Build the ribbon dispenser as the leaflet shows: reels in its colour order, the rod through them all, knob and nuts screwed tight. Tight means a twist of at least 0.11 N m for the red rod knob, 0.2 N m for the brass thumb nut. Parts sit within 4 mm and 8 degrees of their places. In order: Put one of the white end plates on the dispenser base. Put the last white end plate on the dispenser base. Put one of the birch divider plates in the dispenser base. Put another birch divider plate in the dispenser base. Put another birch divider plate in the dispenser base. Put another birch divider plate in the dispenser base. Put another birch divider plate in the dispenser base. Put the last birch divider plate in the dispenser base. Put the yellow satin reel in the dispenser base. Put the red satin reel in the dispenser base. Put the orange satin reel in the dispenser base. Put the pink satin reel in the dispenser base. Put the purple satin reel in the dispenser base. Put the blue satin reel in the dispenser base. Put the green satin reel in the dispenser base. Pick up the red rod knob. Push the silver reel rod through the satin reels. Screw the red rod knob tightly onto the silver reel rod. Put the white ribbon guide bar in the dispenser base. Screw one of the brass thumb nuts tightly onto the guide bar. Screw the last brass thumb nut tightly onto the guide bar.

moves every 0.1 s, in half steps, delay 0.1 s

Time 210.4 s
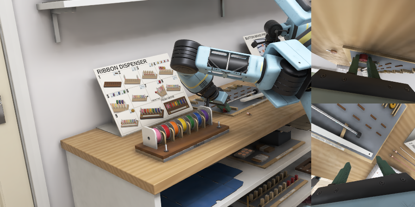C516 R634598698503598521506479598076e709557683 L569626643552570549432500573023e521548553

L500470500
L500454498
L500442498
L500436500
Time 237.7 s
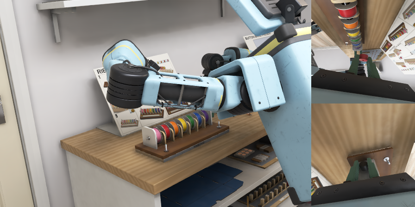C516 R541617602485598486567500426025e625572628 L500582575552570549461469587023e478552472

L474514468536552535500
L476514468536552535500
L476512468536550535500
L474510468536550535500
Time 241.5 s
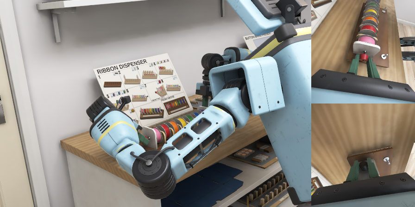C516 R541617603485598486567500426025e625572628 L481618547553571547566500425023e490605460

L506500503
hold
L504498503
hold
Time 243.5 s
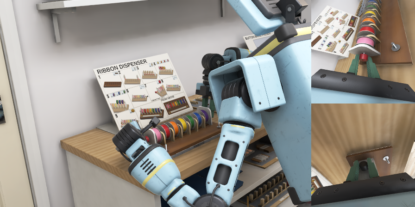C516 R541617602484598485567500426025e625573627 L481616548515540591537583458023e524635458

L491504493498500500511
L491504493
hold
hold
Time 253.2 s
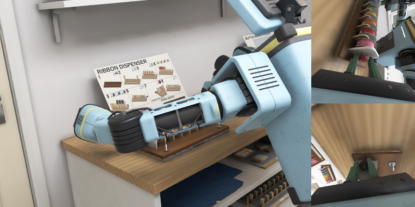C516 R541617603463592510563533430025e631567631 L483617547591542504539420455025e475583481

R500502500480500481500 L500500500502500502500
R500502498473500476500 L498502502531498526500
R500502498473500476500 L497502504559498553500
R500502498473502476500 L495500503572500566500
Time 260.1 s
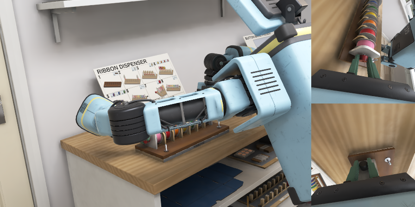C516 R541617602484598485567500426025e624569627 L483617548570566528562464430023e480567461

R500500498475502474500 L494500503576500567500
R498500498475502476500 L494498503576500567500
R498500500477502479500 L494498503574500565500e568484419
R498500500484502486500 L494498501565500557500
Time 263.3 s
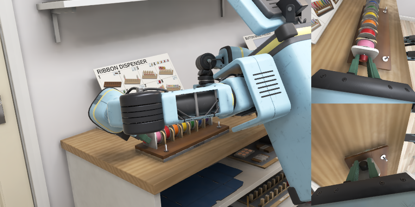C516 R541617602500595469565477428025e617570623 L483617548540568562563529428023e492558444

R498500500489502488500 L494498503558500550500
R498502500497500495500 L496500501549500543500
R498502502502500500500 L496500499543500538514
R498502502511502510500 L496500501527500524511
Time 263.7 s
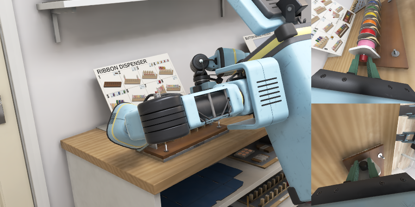C516 R541617601506592461563466430025e615570621 L482616549520549585546571447023e500563435

R497502504520502519500 L500502502507500505500e509524491
R499502504522502519500 L502502500480500483500
R499502504518502517500 L500502500461500464500
R497502504518500517500 L500504500450500455500e456452544
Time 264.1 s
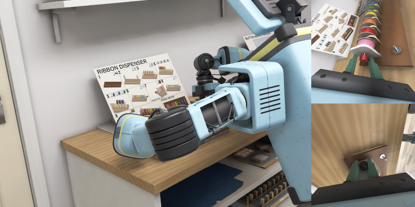C516 R541617602495597474566484427025e621568625 L482616549519548585545573449034e499563436

R497502504522500519500 L502502500441500445500
R497502504523502521500 L502502498430500438500
R497502504525500524500 L504502501426500433500
R497504504525500524500 L504502501425498431500
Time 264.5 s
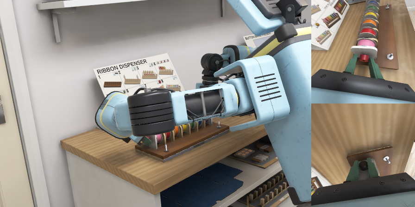C516 R541617602481598490567506426025e626565629 L482617548545569557565519426034e487561451

R497504504525500524500 L504502499425500431500
R497502504523500521500 L505500497424500433500
R497502504516500514500e508488503 L504500499425500431500
R500504502507500507500 L502498498430502436500
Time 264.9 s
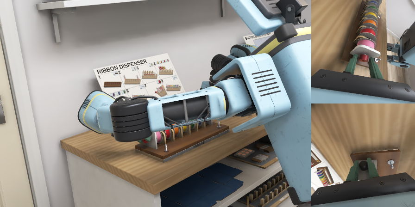C516 R540617602466594506564528428025e630563630 L483617548574563523559455433034e478571467

R500504502 L502498500457502460500
L502500500484502486500
hold
hold
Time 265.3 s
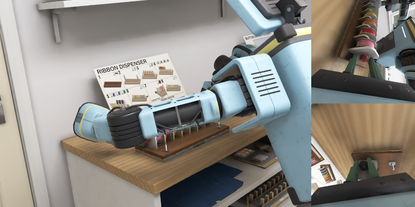C516 R540617603463592510563533430025e631562630 L483617547590543504540420455034e474580481

R498504502502500500500 L500500502500500498480
L500500502499500496500
R500504502491500491500 L500500502497500495500
R500504500478502481500 L500500502502500502500
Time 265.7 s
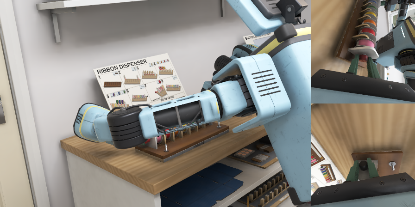C516 R540617602462592510563534430025e630562630 L483617547591542504539419455024e474580481

R500504500473502476500 L498502502529500526500
R500504500473502476500 L498502502559498553500
R500504498473502476500 L496502501574498567500
R498502498473502474500 L494500503575500571500
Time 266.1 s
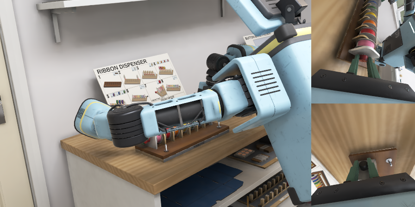C516 R541617602479597491567507426025e626565628 L483617548578559519556447436024e478571467

R498502498473502474500 L494500503575500571500e555432395
R500502500473502476500 L494500503575500569500
R498500500475502476500 L494500503574500567500
R498500500477502477500 L494500503570500564500
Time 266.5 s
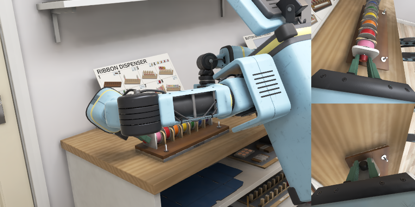C516 R541617602497596471566480427025e619568624 L483617548544569557564520426023e490559446

R498500500484500484500 L494500503563500557500
R498502500491502493500 L494500501554500548500
R498502500 L494500501547500543514
R498502502505502505500 L496502501534498531511
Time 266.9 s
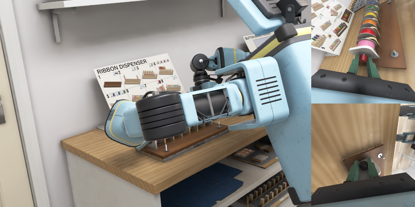C516 R541617601506592461563466430025e615570621 L482616549520549585546571447026e501564434

R497502504516502514500 L500502500518500515500
R497502504522502519500 L500502500495500493500e498504502
R497502504522502519500 L500502500470500472500
R497502504518500517500 L500502500455500459500
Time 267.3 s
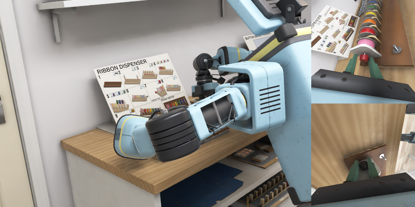C516 R541617602497596472566481427025e620567625 L482616549518545588543577452034e501565434

R497502504518500517500 L502504500446500450500
R497502504522500519500 L502502500436500441500
R497504504525500524500 L502502500426500435500
R497504506527500524500 L502502498424500433500
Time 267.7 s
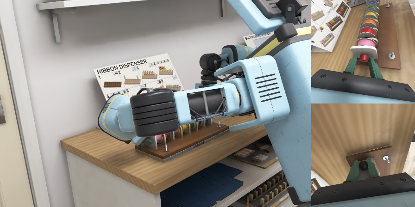C516 R541617602485598485567499426025e624565627 L482617548537565567561537430034e492559444

R497504506527500522500 L504502499425500431500
R497504504525500522500 L504502499425500431500
R497504504520500519500e515482506 L504500499425500431500
R497504504513500510500 L504498499425500431500
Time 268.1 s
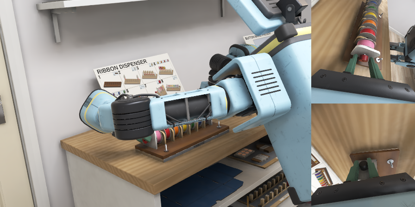C516 R540617602466594506564528428025e630561630 L483617548574563523559455433034e477573470

R500504502505500505500 L502498500441502447480
R500504502504500503500 L502500500470502472500
R500504502497502495500 L502500500489502490500
R500504502486502486500 L500500500497500495500
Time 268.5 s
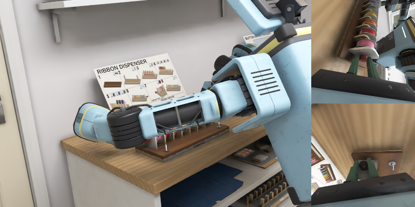C516 R540617602462592510563534430025e631560630 L483617547591542504540420455023e474580481

R500504500477502479500 L500502502514500512500
R500504500473502474500 L498502502547500541500
R500504500473502474500 L498502502568500562500
R500504498473502476500 L496502501575500569500
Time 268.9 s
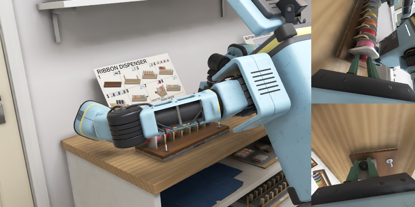C516 R541617602478597493567510426025e626563628 L483617548582556515552439440023e477573470

R498504498473502476500 L494500503575500569500e546428397
R498502500473502474500 L494500503575502569500
R498502500475502474500 L494500503576500567500
R498502500475502476500 L494500503574500567500
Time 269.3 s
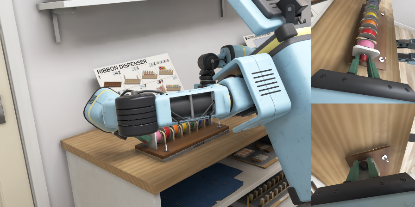C516 R541617602493597476567486427025e621566625 L483617548553571547566501425023e485562453

R498502500478502481500 L494498503568500562500
R498502500487502488500 L494498503557500552500
L494500501549500543500
L496500501541500536514
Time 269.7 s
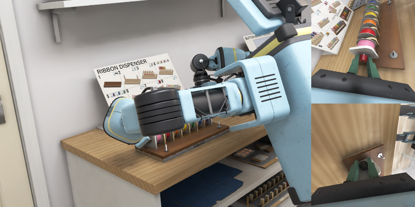C516 R541617601506592461563466430025e615569621 L482616549522552582549567444023e500562436

R498502502505500505500 L496500501527500524511
R497502504509502507500 L498502500507500505500e509528493
R497502504509502509500 L500502500480500481500
R497502504509502509500 L500502500461500464500e465450534
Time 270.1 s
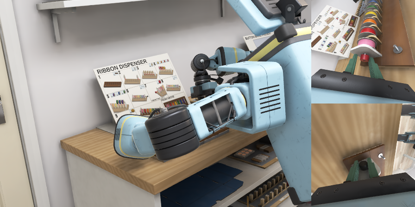C516 R541617601503594465564472429025e617568623 L482616549516543589540579455034e502566434

R497502504509502507500 L502504502452500455500
R497502504509502509500 L502502500441500445500
R497502504511502510500 L502502498430500438500
R497502504513502512500 L502504500424500433500
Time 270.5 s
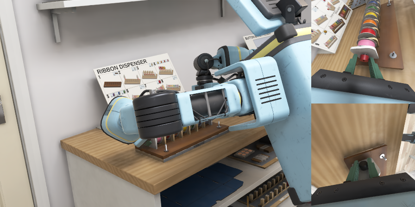C516 R541617601497596472566481427025e620567625 L482617548536565567561537430034e490559446

R497502504513500512500 L502502500424500433500
R497502504513500512500 L504502499425500431500
R497502504513502510500 L505500497427500431500
R498502502509502507500 L504500499427500431500
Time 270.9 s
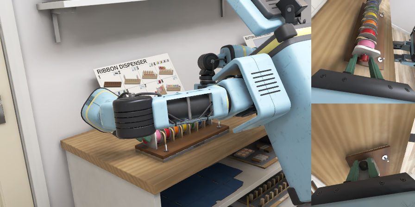C516 R541617602489598481567494426025e623565627 L483617548570565528562463430034e478571467

R498502502505500505500 L504500499430502436480e474558597
R497502504504500503500 L502500500455502459500
R498502502504502503500 L500498502480502483500
L502500500495500495500
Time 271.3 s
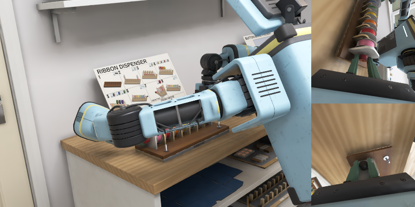C516 R541617602485598485567499426025e624564627 L483617547591542504540420455025e474580481

L502500500502500502500
R498502502 L500502502529500526500
L497502504559500553500
L497500504574500567500
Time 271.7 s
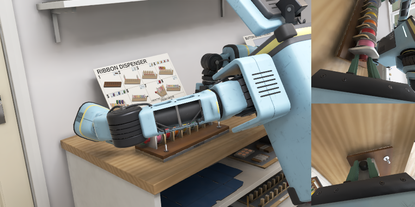C516 R541617602485598486567499426025e624564627 L483617547588548507544426449025e475578478

R498502502 L495500503575500569500
L495500505576500567500
L493498505576500567500e564436402
L494498503574500567500
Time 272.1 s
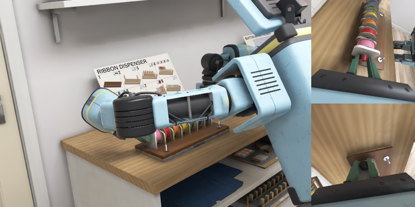C516 R541617602485598486567500426025e624564627 L483617548553570547566501425025e487560451

L494496503572500564500
L494498503563500555500
L496498501552500546500
L496500501547500541500
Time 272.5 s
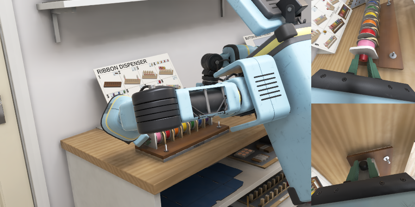C516 R541617602485598486567500426025e624564627 L482617549524555580551563441025e499560437

L496500499534500529500
L498500500516500512500
hold
hold
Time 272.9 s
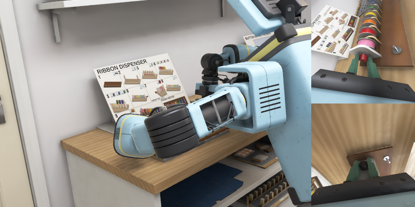C516 R541617602485598486567500426025e624564627 L482616549516541590538581456025e503567433

L498500500502498500514
L498500500500498498510e505512497
L498502500482500483500e486484512
L500502502462500467500
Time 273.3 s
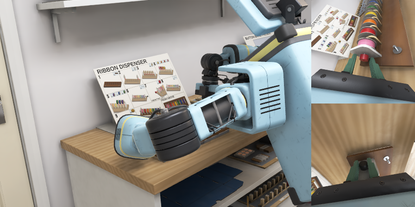C516 R541617602485598486567500426025e624564627 L482616549516542589540580455035e503568432

L502502502451500457500
L502502500441500445500
L502504498432500438500
L502504498426500433500
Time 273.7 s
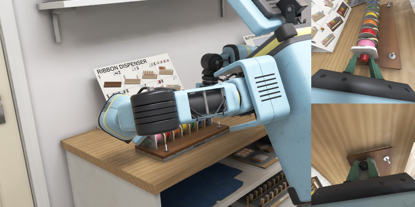C516 R541617602485598486567500426025e624564627 L482617548539567563563530428035e491559446

L502502498425500431500
L504500499425500431500
L504500499425500431500
L504500499425500431500
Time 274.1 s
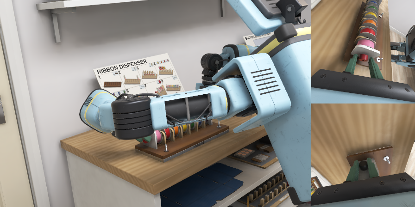C516 R541617602485598486567500426025e624564627 L483617548573563524560457433035e478571466

L504500499428502434479
L504500501453502457500e484538569
L502500502478502481500
L502498500493500493500
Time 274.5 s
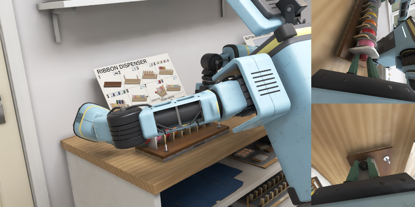C516 R541617602485598486567499426025e624564627 L483617547591542504539419455023e474580481

L502500500500500500500
L500502502527500524500
L499502504557500552500
L497500504574500567500
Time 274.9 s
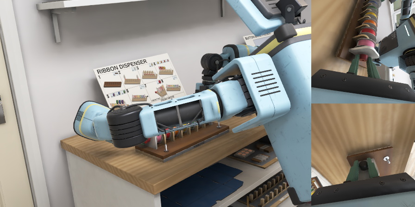C516 R541617602485598486567500426025e625564627 L483617547582555514552438441023e476575473

L495500503575502569500
L495500505575502569500
L495498505576500567500e562436404
L495498505574500567500
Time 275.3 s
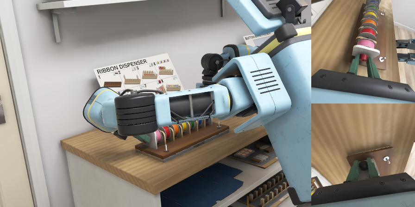C516 R541617602485598486567500426025e625564627 L483617548554570547566500425023e483563456

L495498503572500564500
L495498503563500557500
L495498503552500548500
L496498501547500541500
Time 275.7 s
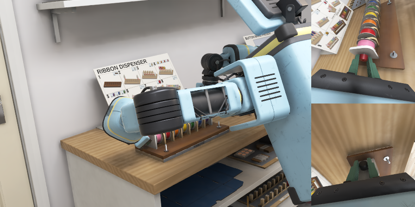C516 R541617602485598486567500426025e624564627 L482616549524556580552562441023e496558440

L496500501538500531500
L498500502520500517500
L498500500507500505500e509522493
hold
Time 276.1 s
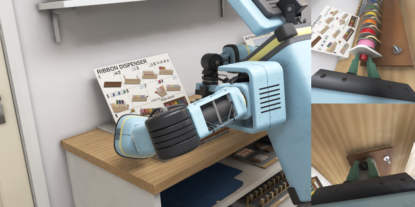C516 R541617602485598486567500426025e624564627 L482616549515541590538582457023e503568433

hold
L498500502500500500500
hold
hold
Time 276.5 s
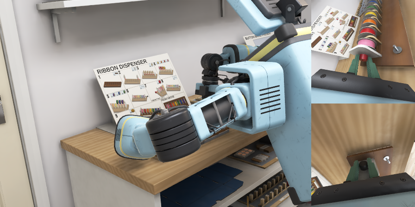C516 R541617602485598486567500426025e624564627 L482616549515541590538582457023e503569432

R498502502500500500500 L500502500500500500515
L500502500500500500511
hold
hold
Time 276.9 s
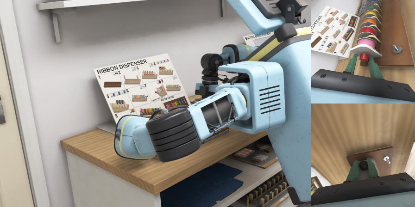C516 R541617602485598486567500426025e624564627 L482616549515541590538582457034e503569432

hold
hold
L500500502480500481500e484478512
L500502500461500462500
L500504500450500455500
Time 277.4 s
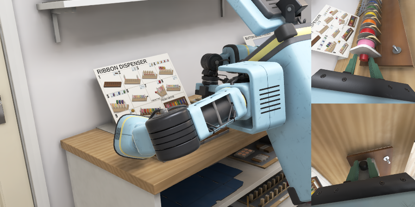C516 R541617602485598486567500426025e624564627 L482616549519547586545574449034e500564435

L502504500441500447500
L502502500432500438500
L502502500426498433500
L502500498424498433500
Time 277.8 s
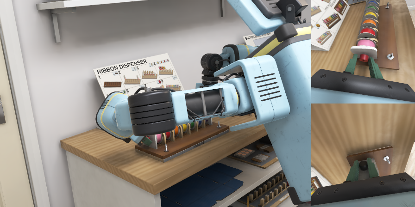C516 R541617602485598486567500426025e624564627 L482617548544569558564521426034e487561450

L502500498425500431500
L504500499425500431500
L504502499425502431500
L504500499430502434480
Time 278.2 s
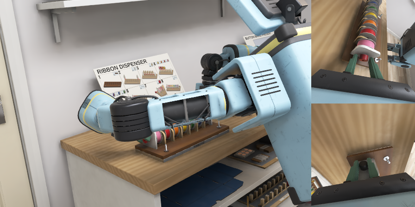C516 R541617602485598486567500426025e624564627 L483617548577560520557448436034e476575472

L504498501454502455500
L502498500478502481500
L502500500493500495500
L500500500500500500500
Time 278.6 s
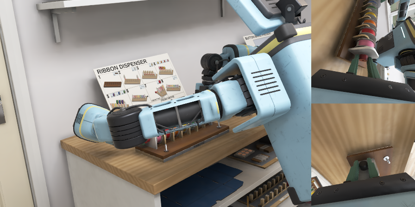C516 R541617602485598486567499426025e624564627 L483617547591541504538419456024e474580481

L500502502525500522500
L497502504552500548500
L497500504564500559500
L495500503568500562500
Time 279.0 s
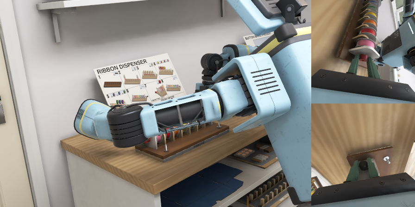C516 R541617602485598486567500426025e625564627 L483617548580558516554443438024e477573469

L495500503568500562500e544438401
L495498503568500562500
L493498505570500562500
L495498503568500560500
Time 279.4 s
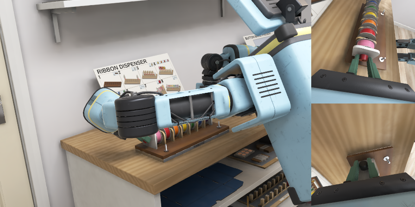C516 R541617602485598485567500426025e624564627 L483617548550570551565508425024e488560449

L494498503566500560500
L494498503563498555500
R498502502500502500500 L496500501545498541500
L496500499522498519500
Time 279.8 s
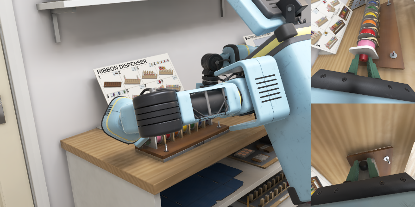C516 R541617602485598486567500426025e624564627 L482616549523553582550565443023e499562436

hold
L498500502502498502500
hold
hold
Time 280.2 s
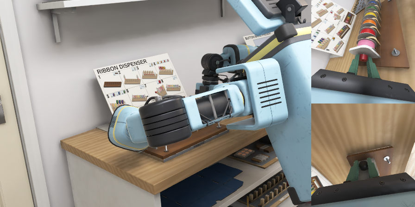C516 R541617602484598486567500426025e625564627 L482616549521550584547570447023e500562436

hold
L498500502500500500515
L498500502500500500511
hold
hold
